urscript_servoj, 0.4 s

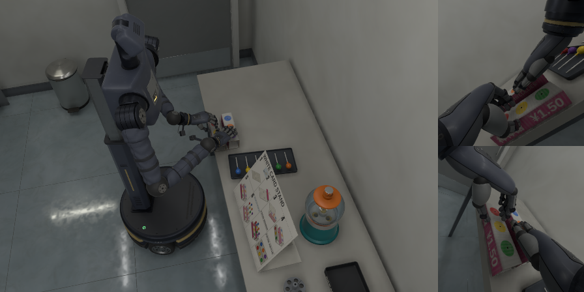R joints 12 26 -49 104 40 -43 -20, 400 13 784, 11 20 -97, 42 88 23, 30, tips 55 104 74, 27 143 96, 5 155 100, -17 145 97, -40 122 85. L joints -16 22 -54 117 -67 -72 82, 349 101 815, 50 12 -86, -84 -20 -51, 27, tips 15 -25 125, 21 -67 126, 4 -66 126, -13 -68 122, -28 -70 109. Torso joints 752. Base. Camera 539 -1342 2453, -7 63 -78, 100 4 -6
servoj([0.2033, 0.4510, -0.8592, 1.8187, 0.7022, -0.7582, -0.3560]) # right
rq_move(175) # right
set_thumb([0.055, 0.104, 0.074]) # right
set_index([0.027, 0.143, 0.096]) # right
set_middle([0.005, 0.155, 0.100]) # right
set_ring([-0.017, 0.145, 0.097]) # right
set_little([-0.040, 0.122, 0.085]) # right
servoj([-0.2810, 0.3781, -0.9442, 2.0372, -1.1760, -1.2586, 1.4333]) # left
rq_move(184) # left
set_thumb([0.015, -0.025, 0.125]) # left
set_index([0.021, -0.067, 0.126]) # left
set_middle([0.004, -0.066, 0.126]) # left
set_ring([-0.013, -0.068, 0.122]) # left
set_little([-0.028, -0.070, 0.109]) # left
set_torso([0.752])
set_base([0.000, 0.000, 0.0000])

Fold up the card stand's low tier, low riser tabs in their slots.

servoj([0.2034, 0.4496, -0.8581, 1.8185, 0.7020, -0.7581, -0.3571]) # right
rq_move(234) # right
set_index([0.026, 0.137, 0.103]) # right
set_middle([0.011, 0.125, 0.124]) # right
set_ring([-0.017, 0.141, 0.101]) # right
set_little([-0.040, 0.123, 0.085]) # right
servoj([-0.2809, 0.3786, -0.9438, 2.0375, -1.1790, -1.2580, 1.4353]) # left
rq_move(224) # left
set_thumb([0.016, -0.031, 0.123]) # left
set_middle([0.004, -0.067, 0.126]) # left
set_little([-0.028, -0.070, 0.110]) # left
set_base([0.000, 0.000, 0.0006])
